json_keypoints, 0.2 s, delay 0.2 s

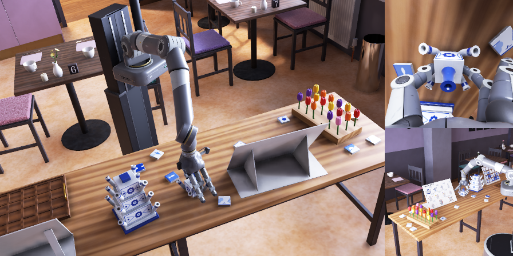R 644 -337 56, 0 0 -100, 94 -33 0, 56, tips 0 -42 176, 30 118 162, 0 38 178, -30 117 163. Base. Camera 1495 -1248 1296, -53 59 -60, 79 60 -10
{"arm": {"points": [644.0, -337.9, 175.5, 607.8, -324.8, 55.7, 679.4, -349.9, 55.3], "thumb": [0.0, -41.5, 175.9], "index": [30.3, 118.4, 162.5], "middle": [0.0, 37.6, 177.7], "ring": [-30.3, 117.2, 163.4]}, "base": [0.0, 0.0, 0.000]}

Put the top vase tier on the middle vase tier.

{"arm": {"points": [642.8, -337.2, 206.4, 613.8, -327.2, 86.6, 670.9, -346.2, 86.3], "thumb": [0.0, -8.5, 164.9], "index": [30.3, 108.6, 169.3], "middle": [0.0, -8.4, 158.7], "ring": [-30.3, 108.9, 169.9]}}
